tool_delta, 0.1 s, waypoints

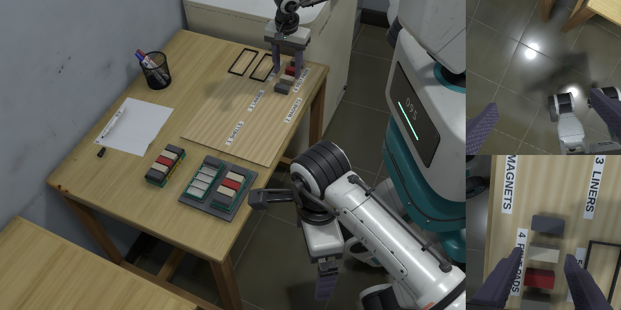R 74 979 1087, 0 100 0, -89 0 46, 59. L 64 736 340, 0 100 0, -13 0 99, 128. Base. Camera 1036, -8 79 61, 99 10 0

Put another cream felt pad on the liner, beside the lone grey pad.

R500500510500500500500 L500500500 B500500500
